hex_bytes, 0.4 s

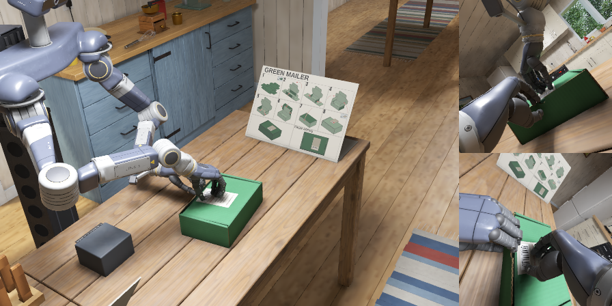R -115 865 1231, 8 100 -1, 82 -6 57, 24, tips 19 25 125, 21 64 125, 4 65 125, -13 65 121, -28 67 109. L -159 884 1284, 68 65 -35, -57 76 30, 16, tips 15 -32 124, 21 -63 126, 7 -62 125, -13 -63 121, -28 -65 109. Base. Camera 959, -3 50 86, 100 6 0

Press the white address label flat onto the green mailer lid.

6A58C3818800800800BEB7D38207F0800800800800800800800800800800800800800800800800800800FDB8008008008008008008008008008008008008008008007FF7FF7FD
